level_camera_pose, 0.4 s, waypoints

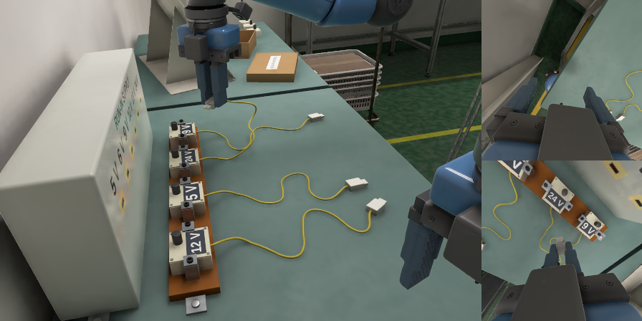R -65 254 607, -2 100 -3, -86 0 51, 17. L 162 263 170, 0 100 0, -49 0 87, 94. Base. Camera 365, -4 54 84, 100 7 0
R484563402498600497414500551017 L541566292500600500451500587094 B500500500

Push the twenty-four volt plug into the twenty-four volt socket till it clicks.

R466562405490600497468500595000
